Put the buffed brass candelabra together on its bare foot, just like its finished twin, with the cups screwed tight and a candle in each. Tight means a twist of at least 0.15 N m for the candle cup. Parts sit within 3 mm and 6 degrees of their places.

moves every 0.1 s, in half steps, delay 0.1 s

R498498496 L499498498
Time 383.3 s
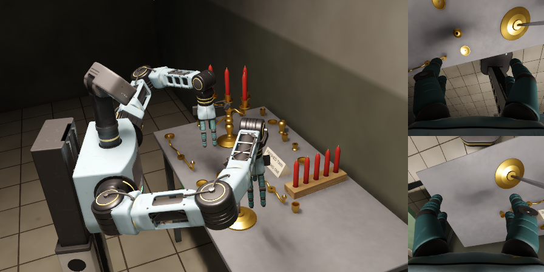C530 R527706518500600500491500600112t519434631i519566631m481566631r481434631e497662448 L492698599500600500509500400111t519566631i519434631m481434631r481566631e432656644

Re498488501
R497500499e494468501
R497500499e489450501
Re486440503
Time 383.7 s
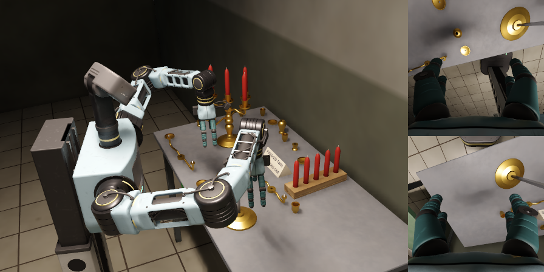C530 R527706518500600499491501600112t519434631i519566631m481566631r481434631e497658448 L492698599500600500509500400111t519566631i519434631m481434631r481566631e432656644

hold
L496500497
hold
hold
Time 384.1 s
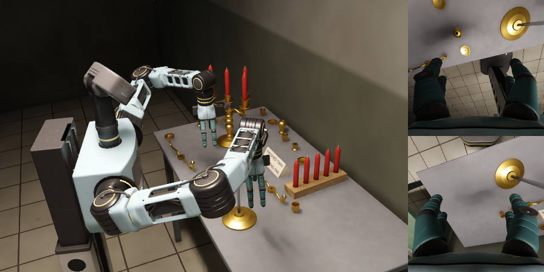C530 R527706518500600499491501600112t519434631i519566631m481566631r481434631e495653448 L492698599500600500509500400111t519566631i519434631m481434631r481566631e432656644

hold
R508512502500496496500t500504500i500496500m500496500r500504500 L507488501502500495500
R522528506502494492500t500512500i500488500m500488500r500512500 L519474506505500488500
R543556515503488485500t500512500e509518520 L537452514508502477500
R560580522505482479500t500511500i500489500m500489500r500511500 L555434520511502466500
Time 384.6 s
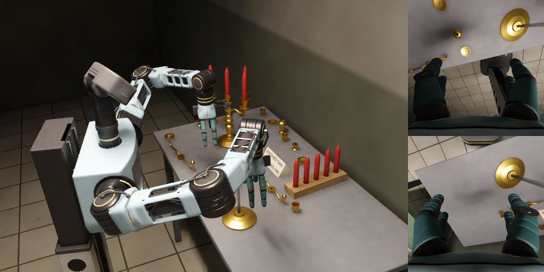C530 R528708519502600500489500599100t519442632i519558632m481558632r481442632e496654449 L494697600503600501509501400111t519566631i519434631m481434631r481566631e432655644

R574598528505478472500t500511500i500489500m500489500r500511500 L568418524514502458500
R580608529506474469500t500511500i500489500m500489500r500511500 L576410527515502453500
R583610530508474468500t500511500i500490500m500490500r500511500 L577408528517502452500
R580606529509474470500t500511500i500490500m500490500r500510500 L574412528515504453500
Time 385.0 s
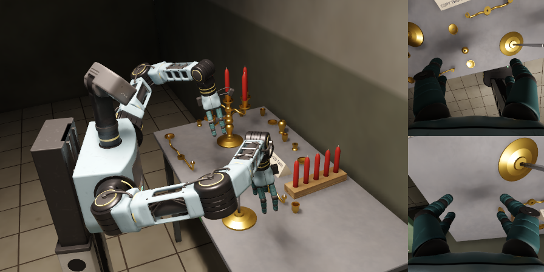C530 R540723524514599503478500598073t519456631i519546632m481546632r481454632e498661454 L505685604523597507509505401111t519566631i519434631m481434631r481566631e432652643

R568590524509480475500t500505500i500489500m500489500r500511500e509546529 L563426523513502461500
R552570519507484480500t500505500i500496500m500496500r500504500e505538522 L548444517510502469500
R531542510504490486500i500496499m500496499r500504499 L528464510
Rt500504499i500495499m500495499r500505499
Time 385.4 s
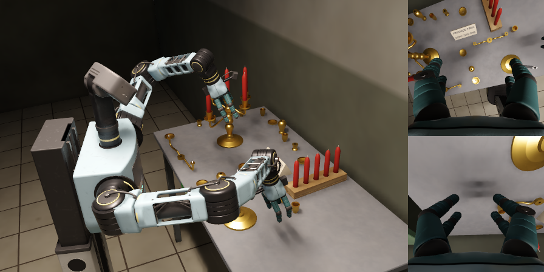C530 R551736528525596509467500595056t519465632i519537632m481537632r481464632e499667458 L515674608542590513509510401111t519566631i519434631m481434631r481566631e433650642

Rt500512497i500480496m500480496r500520496
Rt500505499i500493499m500493499r500507499
R499500498t500497501i500503501m500503501r500497501
hold
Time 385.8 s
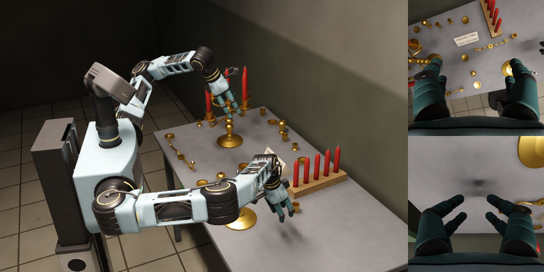C530 R552738528527596509466501594036t519473630i519525630m481525630r481475630e499668458 L516672608544589514509511401111t519566631i519434631m481434631r481566631e433650642

hold
Ri500503500m500503500r500497500
L495498496
R496498497
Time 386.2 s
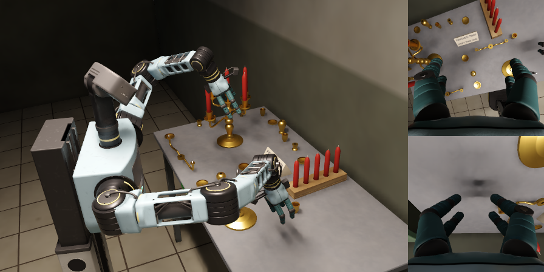C530 R552738528527596509466500594050t519467631i519533631m481533631r481467631e499668458 L516672608544588514509511401111t519566631i519434631m481434631r481566631e433650642

hold
hold
R498498496
L498498496
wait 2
R499494498 L496494497e497492499
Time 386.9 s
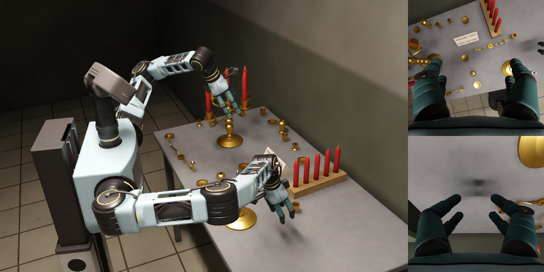C530 R552738528527596509466500594050t519467631i519533631m481533631r481467631e499668458 L516672608544589514509511401111t519566631i519434631m481434631r481566631e433650642

R499484498e500488500 L496484497e497480499
R497468499e500472500 L496468497e497466499
R496452497e500456500 L498450496e501452497
R496438497e500446500 L498438496e503444496
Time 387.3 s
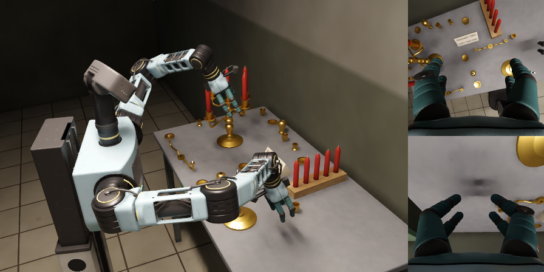C530 R552734528527596510466500594050t519467631i519533631m481533631r481467631e499665458 L516669608544589514509511401111t519566631i519434631m481434631r481566631e432646642

R498436496e500444500 L498436496e504442498
R499434498e500442500 L498436496e502440499
R499440498e501442502 L497440499e502440499
R499438498e501442502 L497438499e502440499
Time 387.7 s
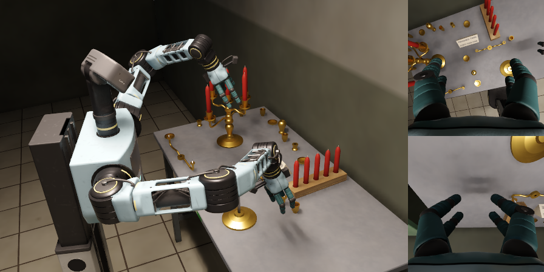C530 R552725528527596510466500594050t519467631i519533631m481533631r481467631e499655458 L516659608544588514509511401111t519566631i519434631m481434631r481566631e433637642

R498440496e500442500 L497440499e500440500
R498440496e500442500 L498440496e502440499
R498444496e500444500 L498442496e502442499
R497444499e501446502 L498442496e502444499
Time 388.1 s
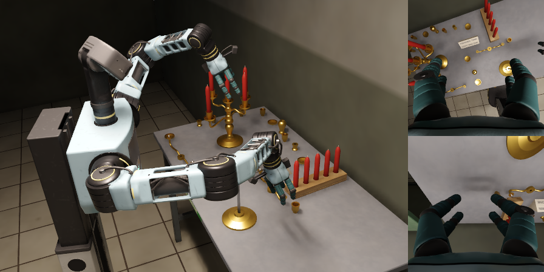C530 R552716528527596510466500594050t519467631i519533631m481533631r481467631e499646457 L516650608544588514509511401111t519566631i519434631m481434631r481566631e433628642

R497446499e501448502 L498446496e502446499
R497454499e501452502 L496454497e501450502
Re501466502 Le499464503
hold
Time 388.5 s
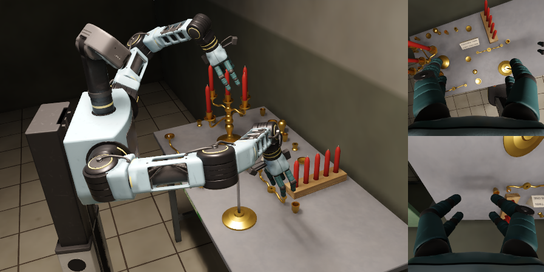C530 R552708528527596510466500594050t519467631i519533631m481533631r481467631e499639458 L516643608544589514509511401111t519566631i519434631m481434631r481566631e433621642

L499494498
hold
hold
hold
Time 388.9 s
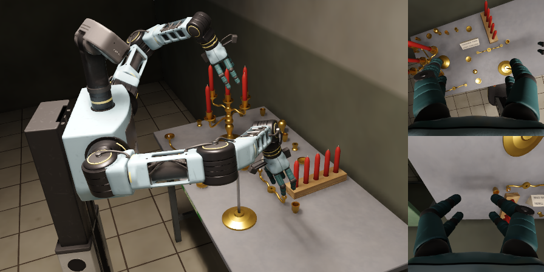C530 R552708528527596509466500594050t519467631i519533631m481533631r481467631e499638458 L516642608544589514509511401111t519566631i519434631m481434631r481566631e432620642

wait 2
B502503502
B506509505
B511516509
B516523513
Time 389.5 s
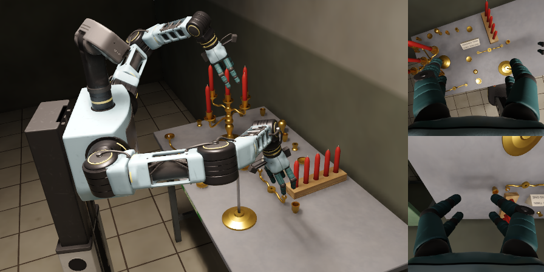C530 R553708531528596510465500594050t519467631i519533631m481533631r481467631e502638463 L516642610544588515510511401111t519566631i519434631m481434631r481566631e433620646

R501500506500500500500 B521530517
B525537520
B529543523
B532548527
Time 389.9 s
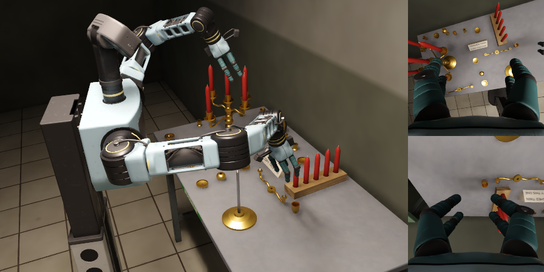C530 R560708553527596512460500592050t519467631i519533631m481533631r481467631e513638483 L519642630543589517515511402111t519566631i519434631m481434631r481566631e434620662

B535552530
B537556531
B539559532
B540561534
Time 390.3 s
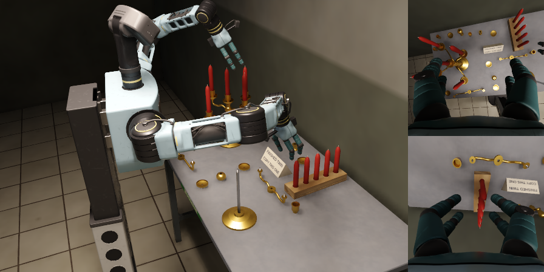C530 R568708588526596514453500588050t519467631i519533631m481533631r481467631e528638516 L521642662542588520523511403111t519566631i519434631m481434631r481566631e434620688

B541562535
B542563535
B542563535
B541561534
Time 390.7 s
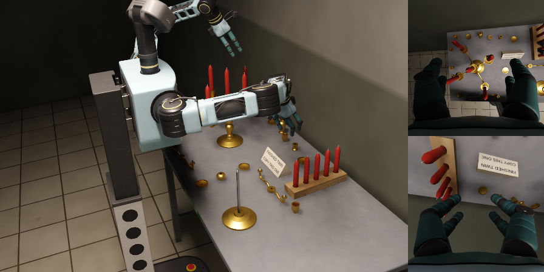C530 R575708631524596516444500583050t519467631i519533631m481533631r481467631e542638555 L521642700540588524532511406111t519566631i519434631m481434631r481566631e431620717

B539559533
B537556531
B534552529
B531547526
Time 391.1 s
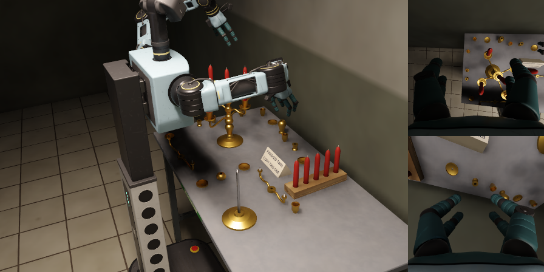C530 R577708672523596518437500578050t519467631i519533631m481533631r481467631e551638591 L516642736537589528541511409111t519566631i519434631m481434631r481566631e426620742

B528541523
B524535520
B520529516
B515523513
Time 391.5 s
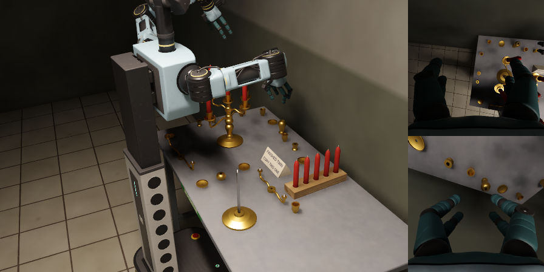C530 R576708700521596520432500573050t519467631i519533631m481533631r481467631e555638616 L512643759536589530547511412111t519566631i519434631m481434631r481566631e421619759

B511515509
B506508505
hold
hold
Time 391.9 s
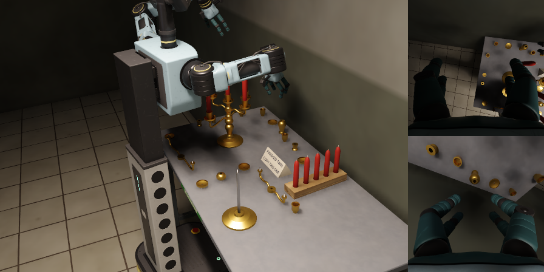C530 R575708709521596520430500572050t519467631i519533631m481533631r481467631e556638623 L510642768535589531549511413111t519566631i519434631m481434631r481566631e420619764

hold
hold
hold
R505518504503494496500
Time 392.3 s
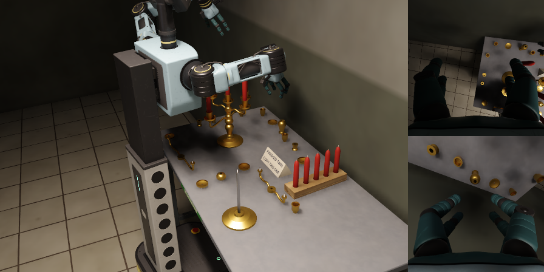C530 R575708709521596520431500572050t519467631i519533631m481533631r481467631e556638623 L510642767535588531549511413111t519566631i519434631m481434631r481566631e420620764

R515538506506486494500
R526572511512474489500
R536600516517464486500
R536624516523458483500
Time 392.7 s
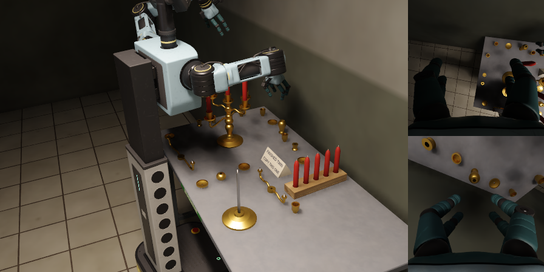C530 R578714711522594525425500566050t519467631i519533631m481533631r481467631e556643623 L510642767535588531549511413111t519566631i519434631m481434631r481566631e420620764

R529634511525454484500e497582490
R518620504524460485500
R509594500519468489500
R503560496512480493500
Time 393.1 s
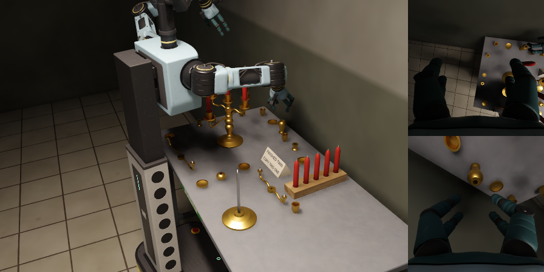C530 R582733713522589540412500548050t519467631i519533631m481533631r481467631e556655622 L510642767535589531549511413111t519566631i519434631m481434631r481566631e420620764

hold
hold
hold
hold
